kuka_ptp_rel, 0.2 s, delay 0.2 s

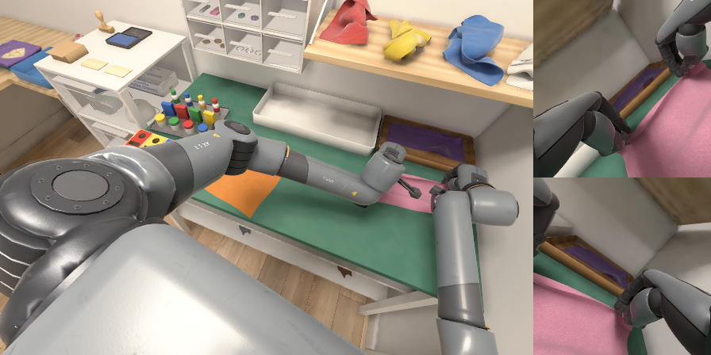R joints 17 13 -13 84 -5 -43 26, 698 -233 40, 35 0 -94, 94 -2 35, 0, tips 16 50 120, 24 54 124, 6 56 125, -13 49 121. L joints 57 21 -82 74 0 -57 94, 670 -61 40, 33 -3 -94, -94 7 -34, 0, tips 16 -37 123, 24 -51 125, 6 -48 125, -13 -48 121. Torso joints 589. Base. Camera 111 37 611, 48 29 -83, 52 -85 0

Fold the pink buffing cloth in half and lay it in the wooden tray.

L: PTP_REL {A1 0.53, A2 -0.15, A3 0.37, A4 -0.56, A5 2.85, A6 0.88, A7 -2.04}
L: GRIP(0.2)
